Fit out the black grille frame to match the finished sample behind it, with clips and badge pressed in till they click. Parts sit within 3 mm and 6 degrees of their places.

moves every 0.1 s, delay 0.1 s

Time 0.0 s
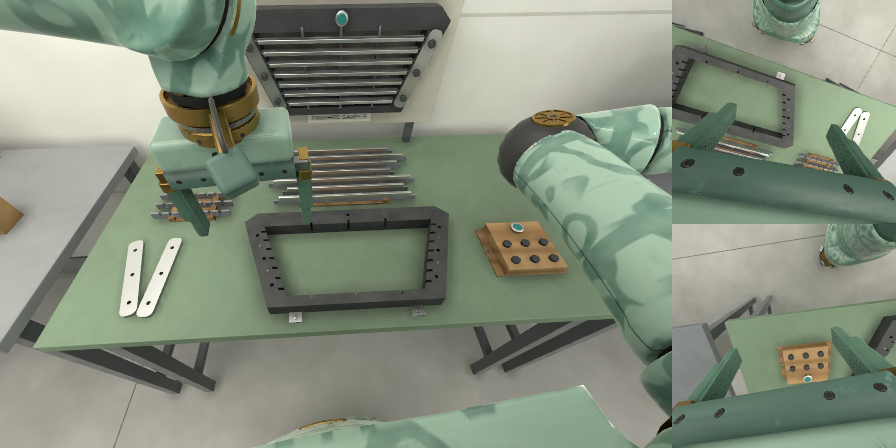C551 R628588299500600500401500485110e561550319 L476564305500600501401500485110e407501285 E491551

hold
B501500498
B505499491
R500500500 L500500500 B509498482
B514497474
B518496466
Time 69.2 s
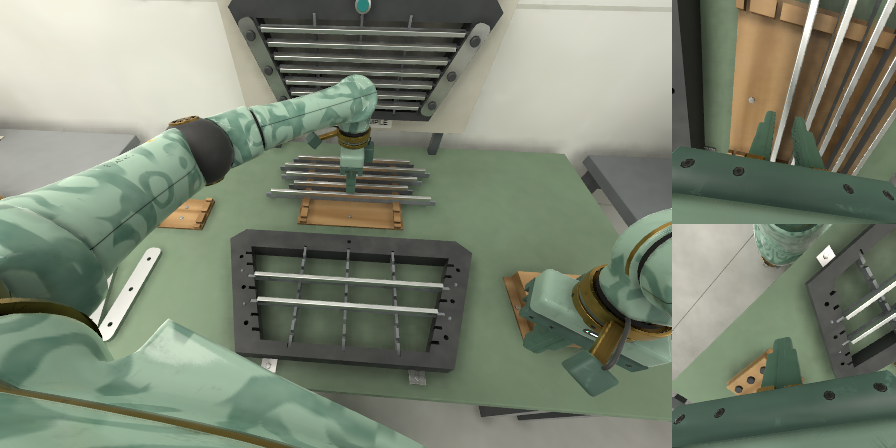C553 R567601277499600501417499556000e612499244 L510621373501600497507502600022e451562331 E523553

hold
hold
L500507500501500500500
L500514500503499500500
L500518499
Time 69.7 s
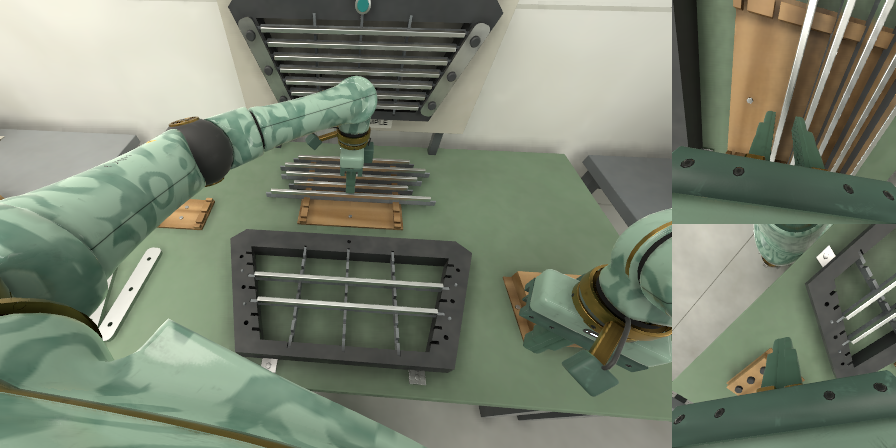C553 R567601277499600501417499556000e613499244 L510622374501600499507501600022e451563331 E523553

L500517499
L500512499
L500505500
hold
hold
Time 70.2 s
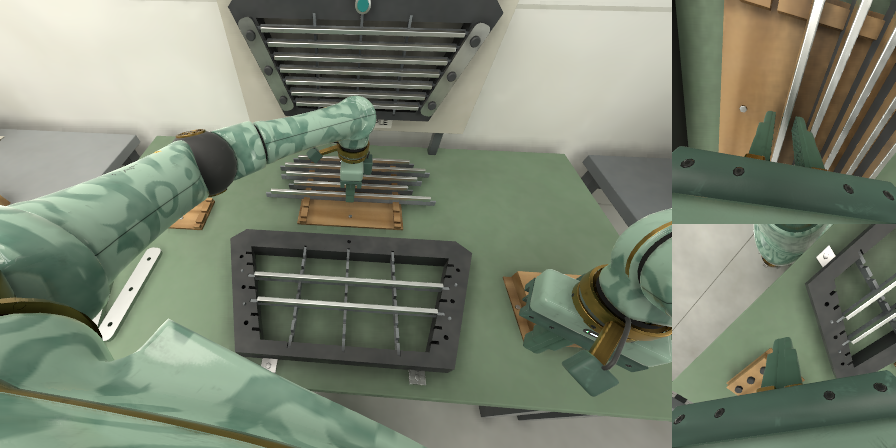C553 R567601277499600501417499556000e613499244 L510629374501600501507499600022e452566330 E523553

L500499499500500500478
hold
hold
hold
L500498500
L500489500
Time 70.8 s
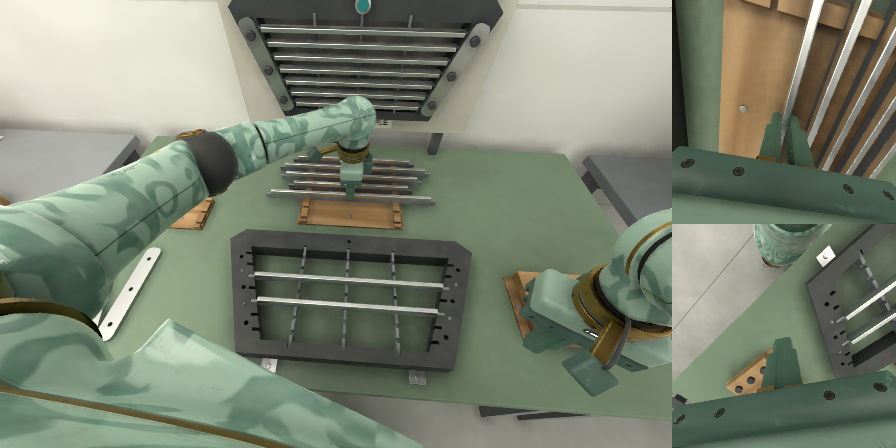C553 R567601277499600501417499556000e613499244 L510629373501600501507499600008e452566330 E523553

L500478498
L499468486
L498466472
L497475459
L497488450499501500500
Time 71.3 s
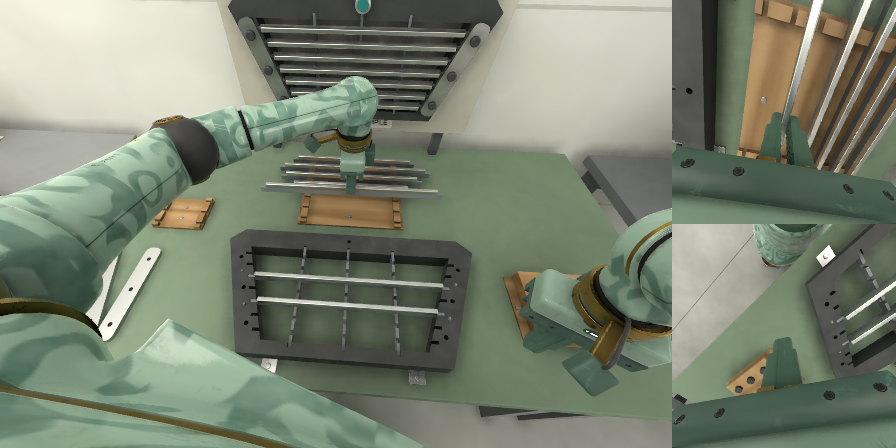C553 R567601277499600501417499556000e613499244 L510615364501600502507498600008e443562332 E523553

L497496446
L497499445
L497501445
L497502447
L497504453
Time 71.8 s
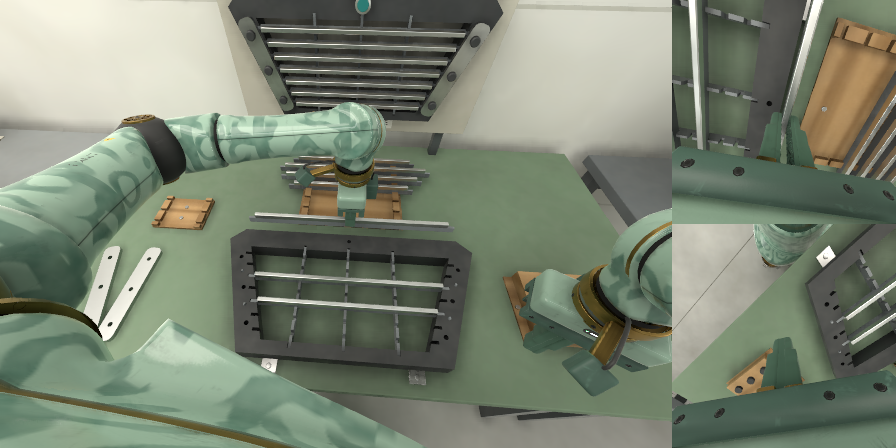C553 R567601277499600501417499556000e613499244 L508615339501600502507498600008e435562331 E523553

L498507462
L499510475497501500500
L500512487496501500500
L500508495
hold
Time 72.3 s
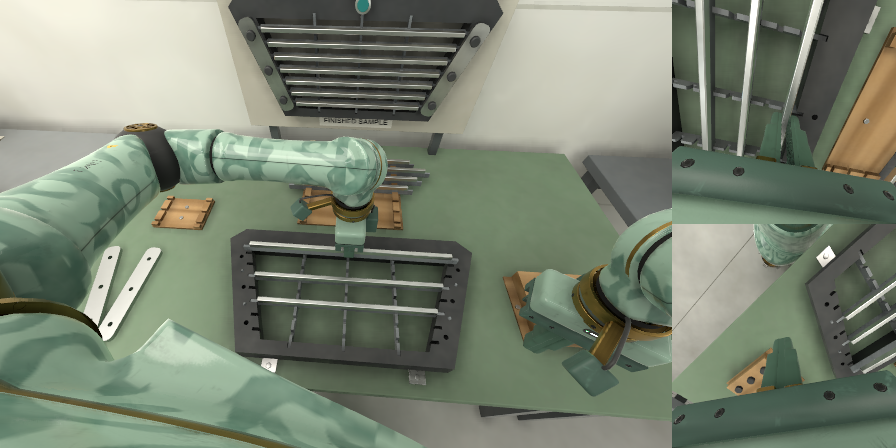C553 R567601277499600501417499556000e613499244 L507620325501600498508502600008e434564330 E523553

hold
L500500499
L500501500502500499500
L501503500503499498500
L501503500
L500503499
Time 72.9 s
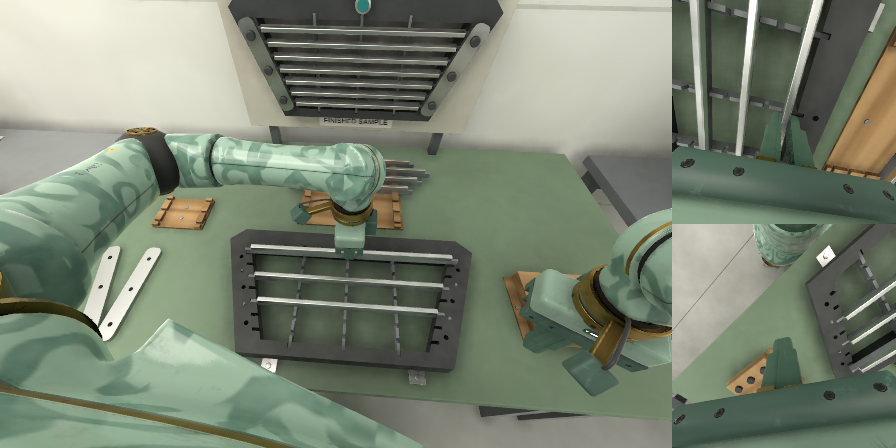C553 R567601277499600501417499556000e613499244 L507621325503600500507499600008e433565330 E523553

L498502500
L497501500
L498501500500500501500
L499503500500500502500
L500505500
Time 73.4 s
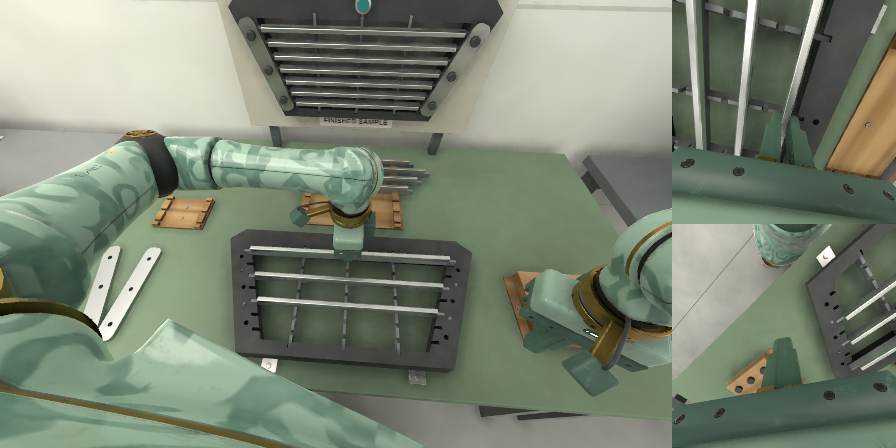C553 R567601277499600501417499556000e613499244 L507622326502600500507499600008e433566329 E523553

L501505499
L501505499
L500505499
L500506500
L500506500
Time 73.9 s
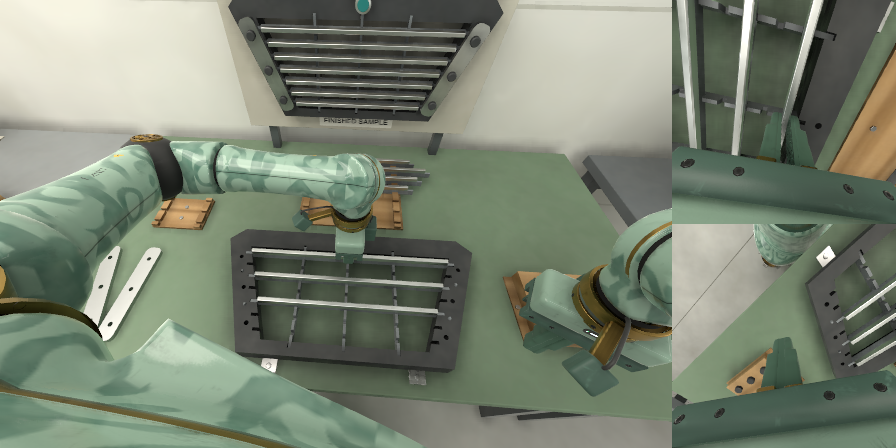C553 R567601277499600501417499556000e613499244 L507625326501600500507500600008e434568329 E523553

L500505499
L500507499
L499507499500500500500
L500500500
hold
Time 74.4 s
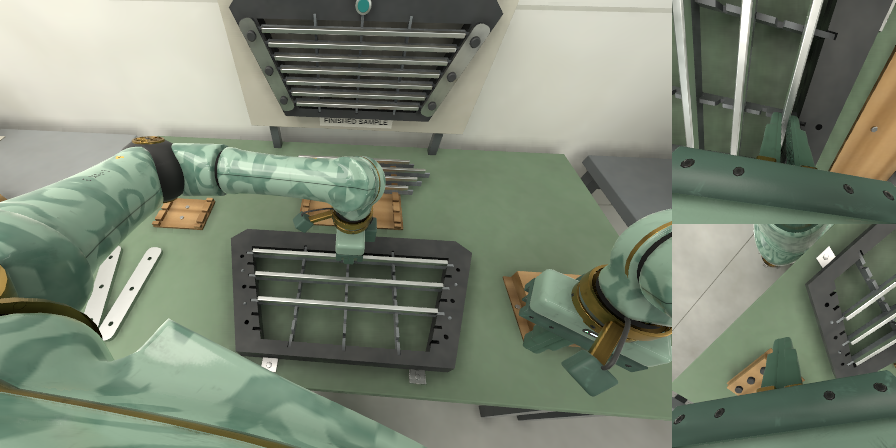C553 R567601277499600501417499556000e613499245 L507626326501600501507499600008e434568329 E523553

hold
hold
hold
hold
L499500499500500500510
L499500499500500500507
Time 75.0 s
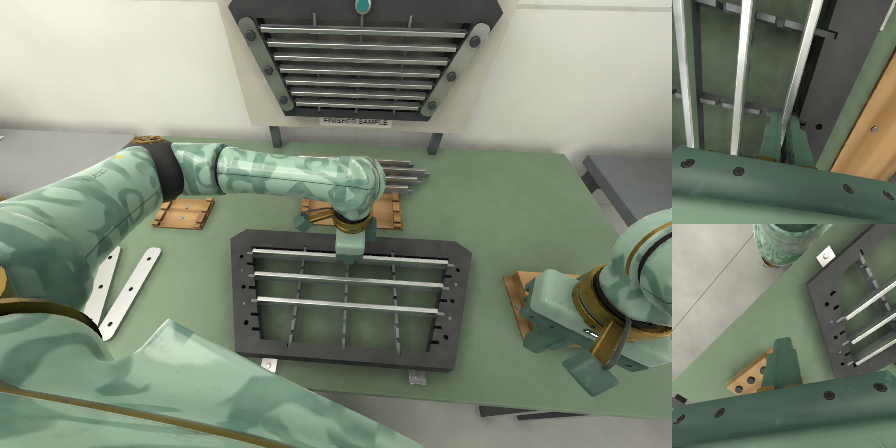C553 R567601277499600501417499556000e613499244 L507626326501600501507499600013e434568329 E523553

hold
hold
L500494500
L501484500
L501478507
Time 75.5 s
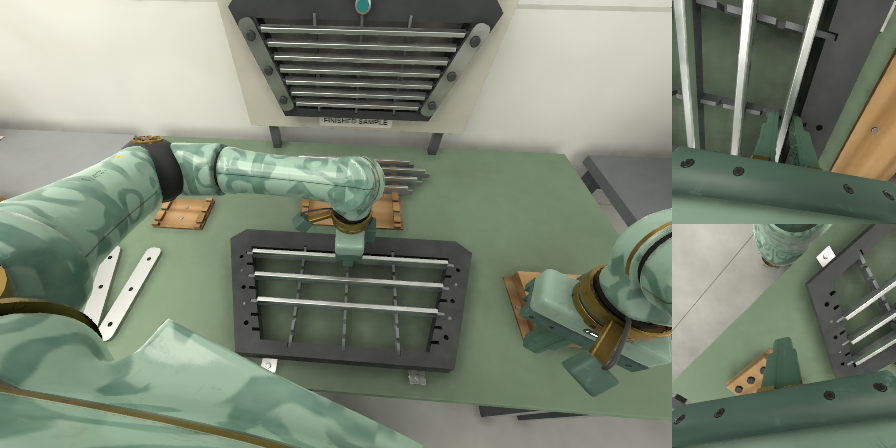C553 R567601277499600501417499556000e613499244 L507624325501600501507499600015e434566329 E523553

L502480522
L502486537
L502493547
L502498553501500500507
L503500554
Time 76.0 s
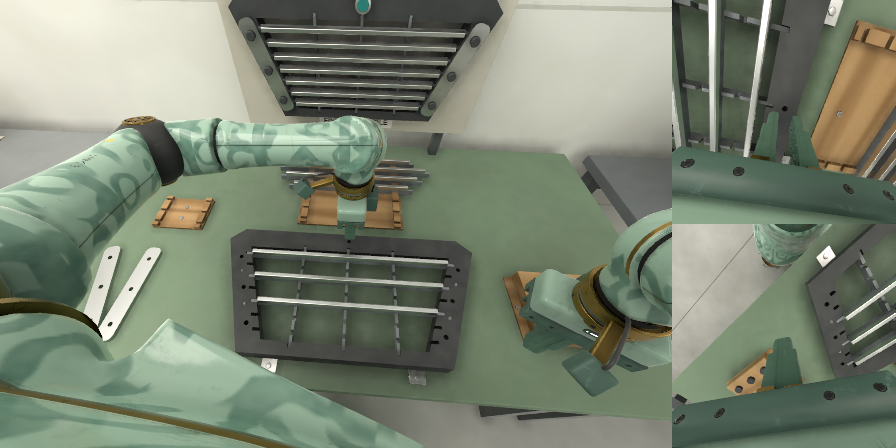C553 R567601277499600501417499556000e613499244 L508617339501600500507500600015e435562331 E523553

L503500554
L503499555500499500500
L503500553
L503503552
L502507545
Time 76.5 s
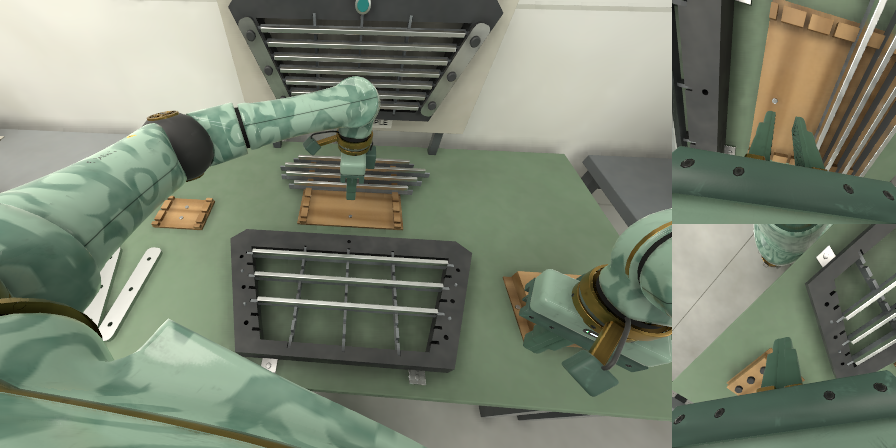C553 R567601277499600501417499556000e613499244 L510617367501600499507501600022e446561332 E523553

L501510533500500500500
L501510521499500500500
hold
hold
L499500500
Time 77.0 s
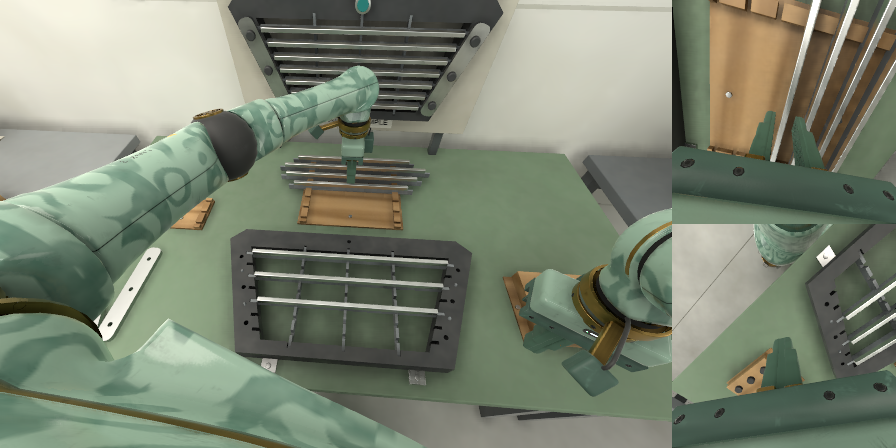C553 R567601277499600501417499556000e612499244 L511621382501600497507503600022e460559330 E523553

hold
L500500500
L500500500
L500506500502500500500
L500513500503500500500
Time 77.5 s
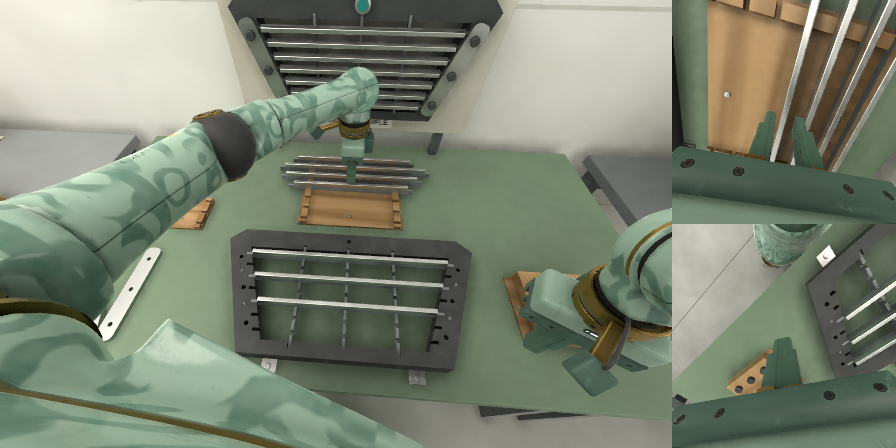C553 R567601277499600501417499556000e612499244 L511621382501600498507502600022e460559331 E523553

L500518500
L500518500
L500512500
L500505500
hold
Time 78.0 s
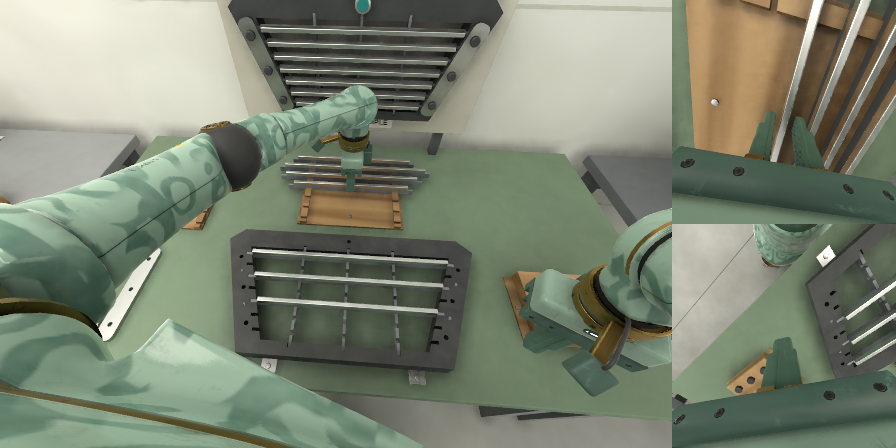C553 R567601277499600501417499556000e612499244 L511629382501600500507500600022e462563329 E523553

hold
L500499499501500500478
hold
hold
hold
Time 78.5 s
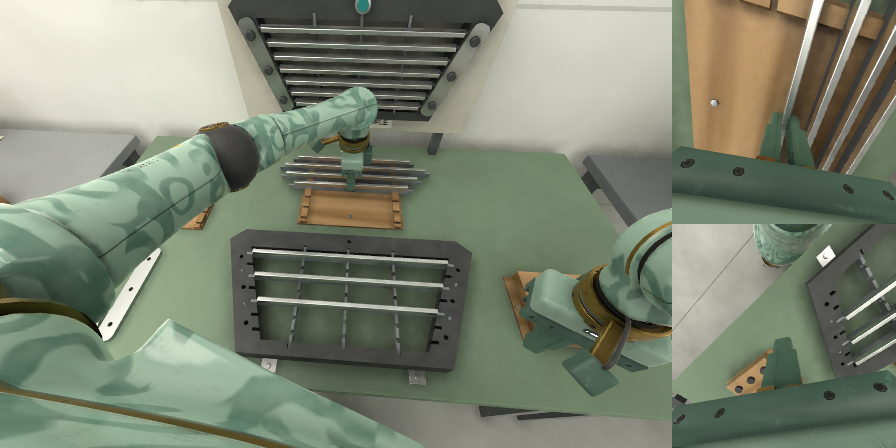C553 R567601277499600501417499556000e613499244 L511629382501600501507499600008e461563329 E523553

L500498500
L500490500
L500479498
L500469487
L498465474
L497474459
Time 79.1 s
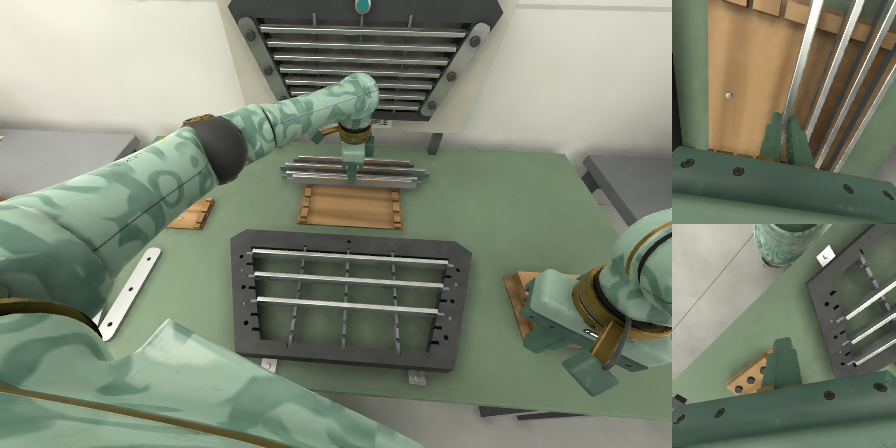C553 R567601277499600501417499556000e612499244 L511620379501600502507498600008e456561331 E523553

L496487449
L496497444
L496499443498501500500
L496500443
L495500442
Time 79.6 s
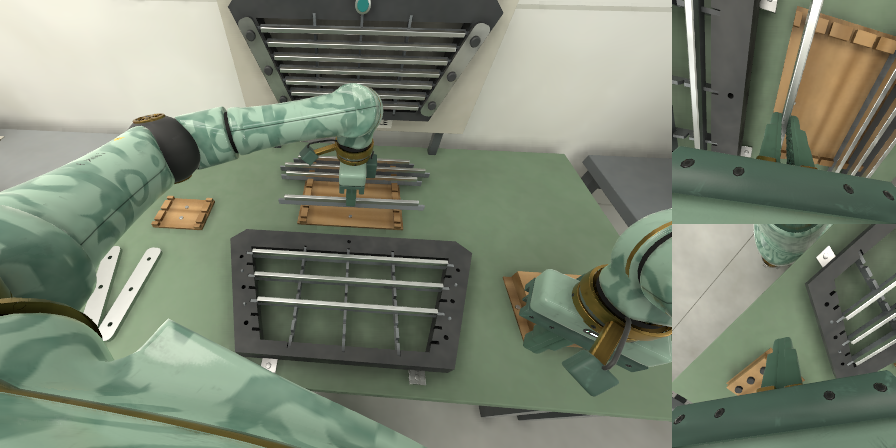C553 R567601277499600500417499556000e613499244 L509615353501600502507498600008e439562332 E523553

L496500443
L496500443
L497500443
L496500443
L496500443
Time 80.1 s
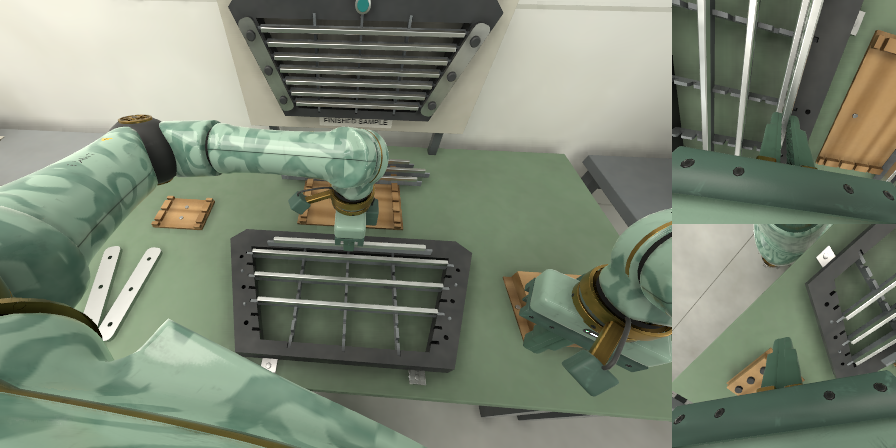C553 R567601277499600500417499556000e613499244 L507615321501600502507498600008e434561331 E523553

L496500443
L497500444
L497501446e521506499
L497504452
L497507459
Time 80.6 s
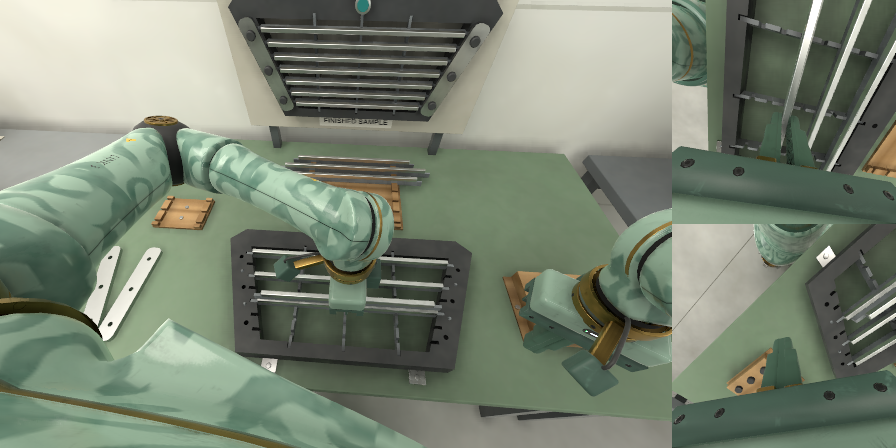C553 R567601277499600501417499556000e612499244 L505616296501600501507499600008e440562332 E523553

L498510473498501500500
L499511486497501500500
L500508495497500500500
hold
hold
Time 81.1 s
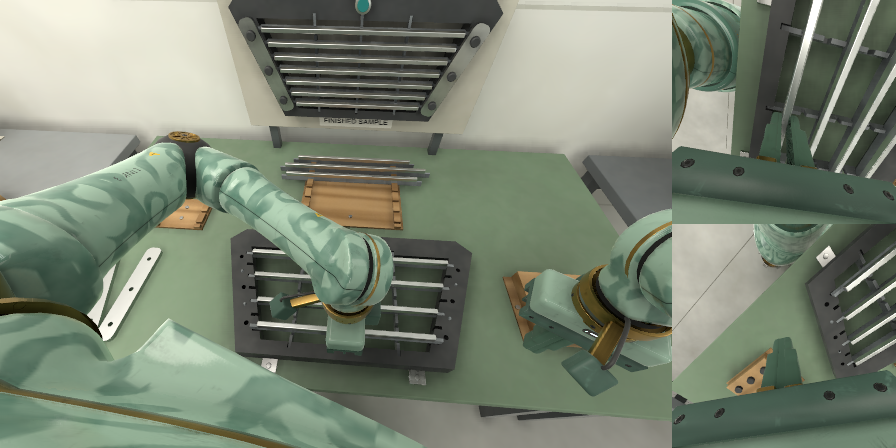C553 R567601277499600501417499556000e613499244 L504620286501600498508502600008e445567330 E523553

hold
L500500500
L500502500502500498500
L500502500503500497500
L500502500
L500502500
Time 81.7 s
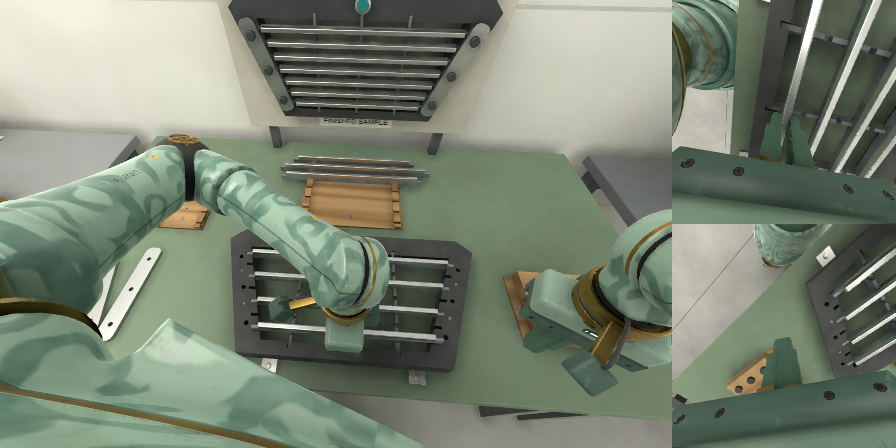C553 R567601277499600501417499556000e613499244 L504621286503600500508500600008e444568329 E523553

L498502500
L498502500500500501500
L499503500500500502500
L500504500500500502500
L500505499
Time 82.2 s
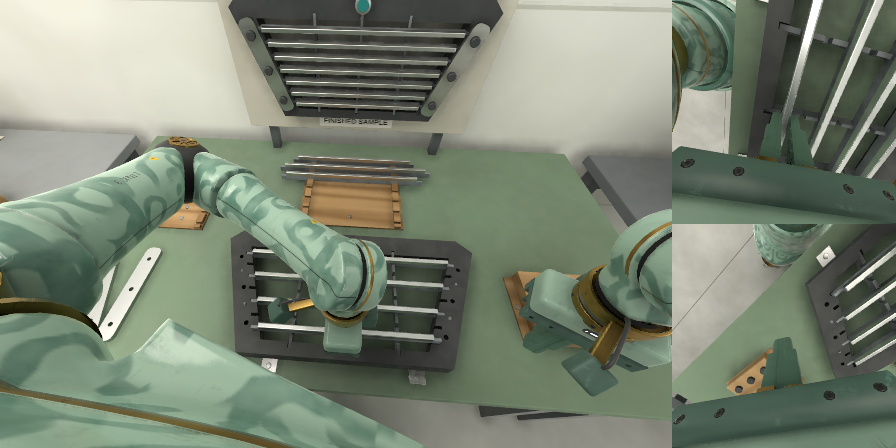C553 R567601277499600501417499556000e613499244 L504622287502600501508499600008e444569329 E523553

L500505499
L500505500
L501505500
L500506500
L500506499
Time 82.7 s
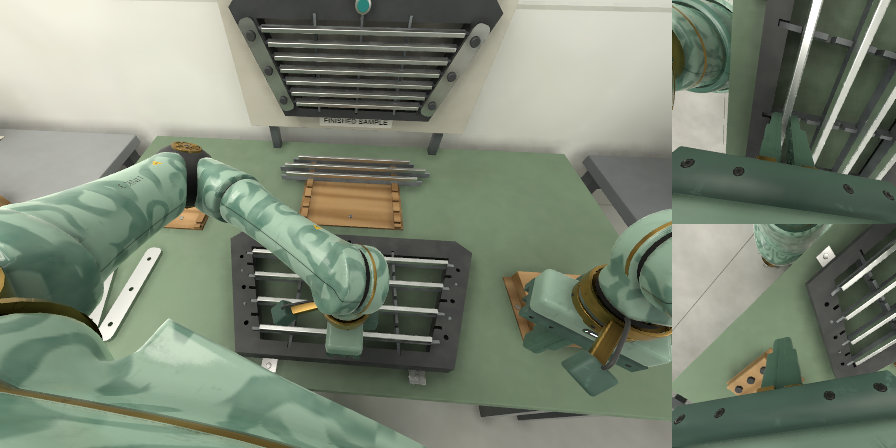C553 R567601277499600501417499556000e613499244 L504625287501600500508499600008e444571328 E523553

L500506500
L500506500500500500500
L500500500
hold
hold
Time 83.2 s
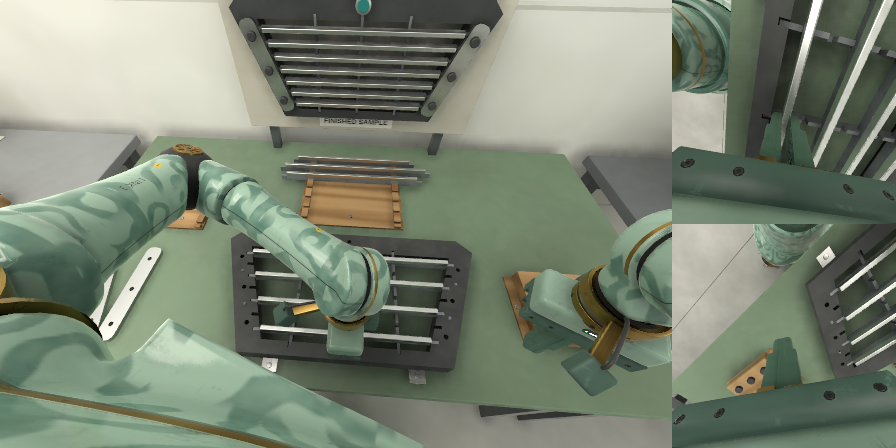C553 R567601277499600501417499556000e613500245 L504626287501600501508499600008e444571328 E523553

hold
hold
hold
L500500500500500500510
L499500500500500500507
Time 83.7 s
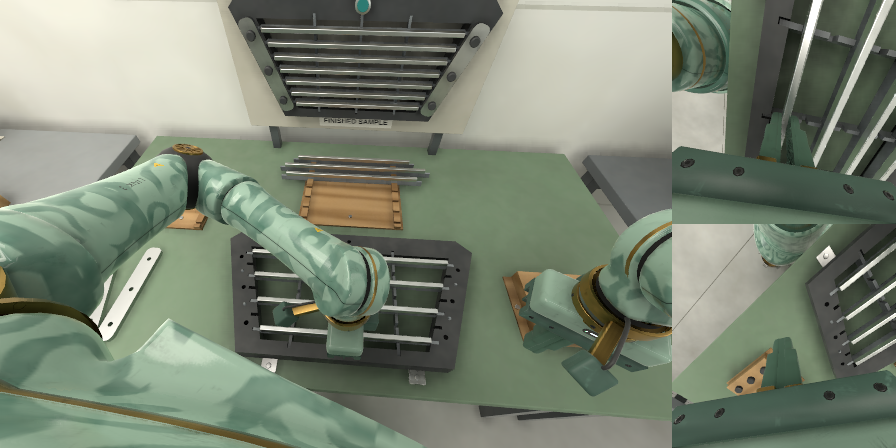C553 R567601277499600501417499556000e613499244 L504626287501600500508499600018e444571328 E523553

hold
L500499499
L500495499
L500485500
L501478506501500500500
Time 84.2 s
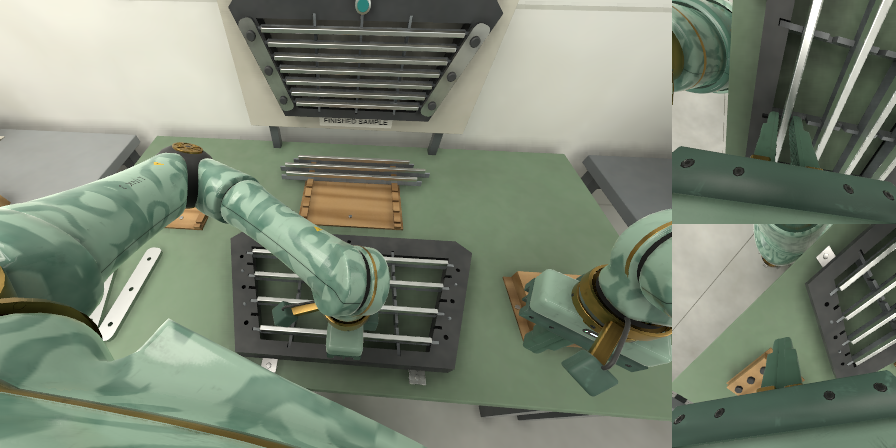C553 R567601277499600501417499556000e613499244 L504624287501600500508499600015e444569329 E523553

L502479521
L502485536502500500500
L503492548502500500500e480491502
L503498553503500500509e481497500
L503500555503499500500e483498499
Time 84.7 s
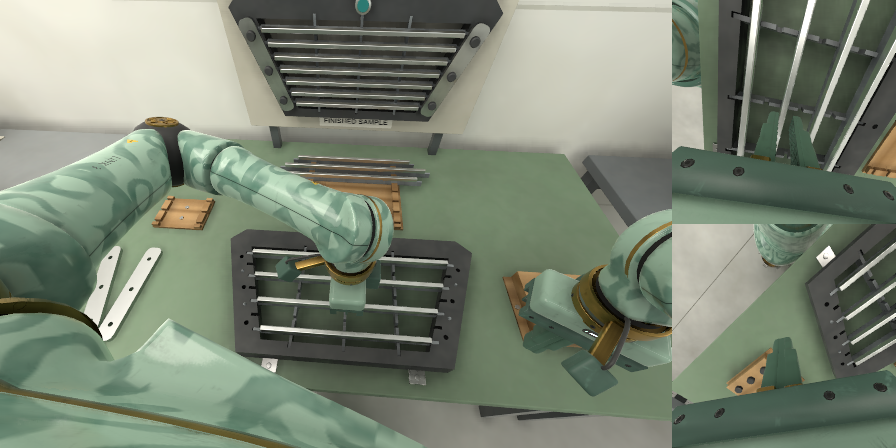C553 R567601277499600501417499556000e613499244 L506617305501600504508496600024e438563331 E523553

L503500555503499500500e488498499
L503500555504500500500e492499499
L503500555504500500500
L503500556504500500500
L504500555503500499500
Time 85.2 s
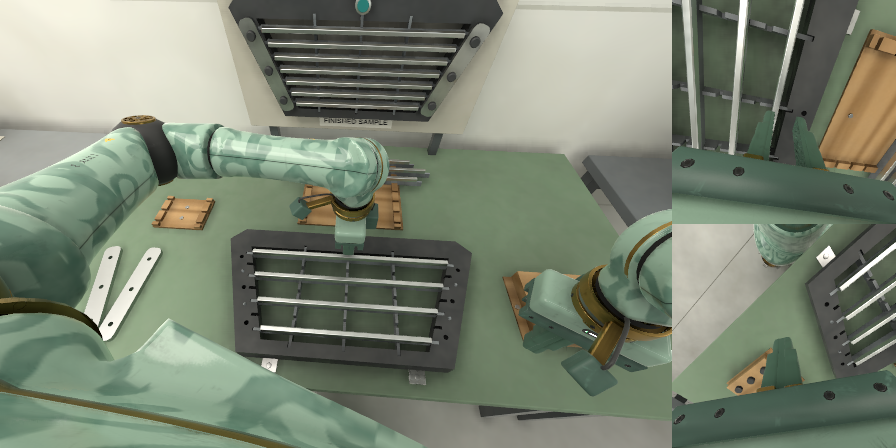C553 R567601277499600501417499556000e613499245 L507617334501600509507491599024e434562331 E523553

L504500554503500499500
L504500555504500499500
L503500555504500500500
L503500555504500500500
L504499555504500499500
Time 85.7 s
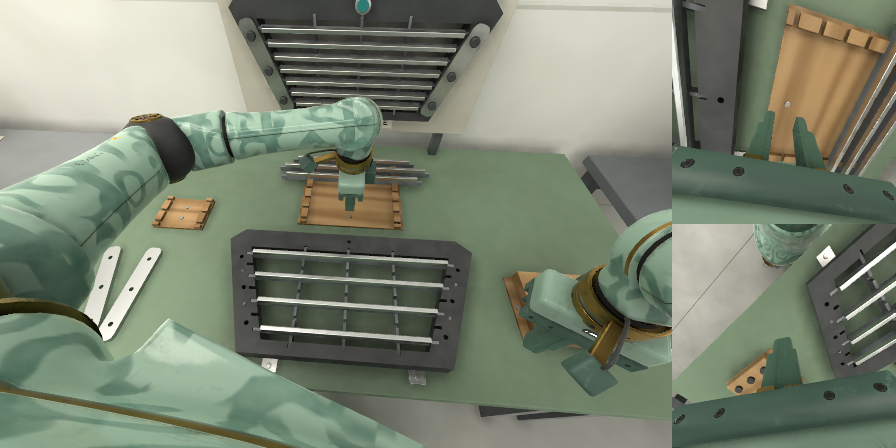C553 R567601277499600501417499556000e613499245 L509617360501599512507488599024e438561332 E523553

L504500554504500499500
L504503552504500500500
L504507546
L503511534501500500500
L502511521500500500500
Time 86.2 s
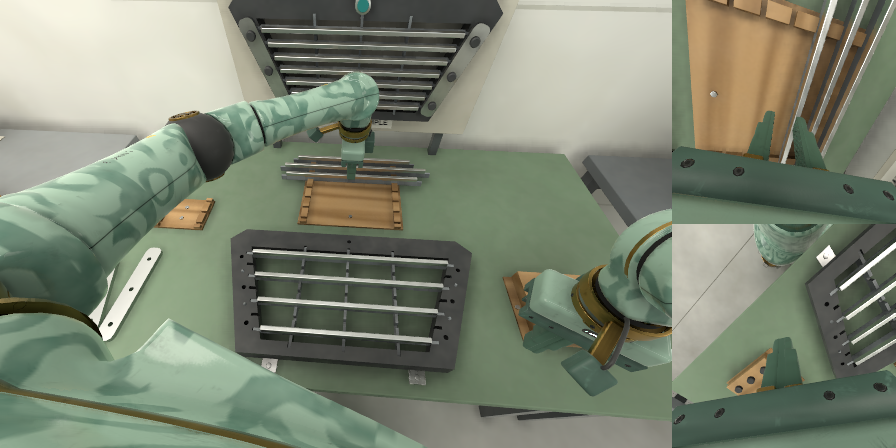C553 R567601277499600501417499556000e612499244 L511619387502599515507485599024e455560331 E523553

L501507509
L501502502
L500500500
hold
L500502500
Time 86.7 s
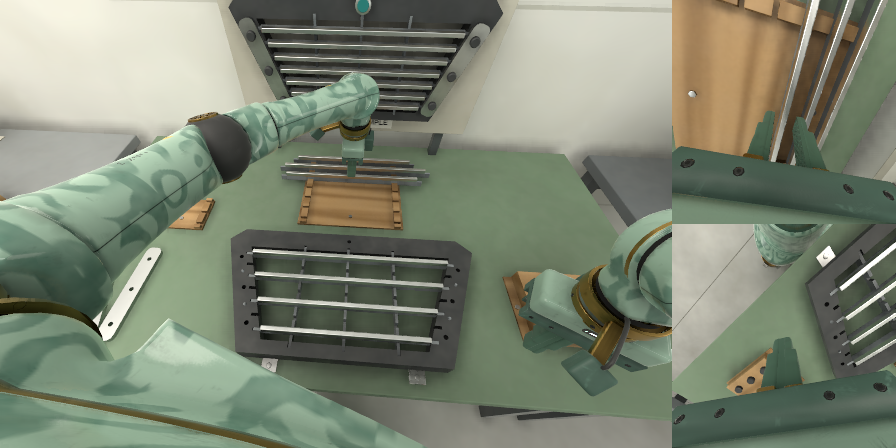C553 R567601277499600501417499556000e613499245 L511621390502599515507484599024e458560331 E523553

L500509502502500499500
L500515503503500499500
L500518503
L501515503
L501509501
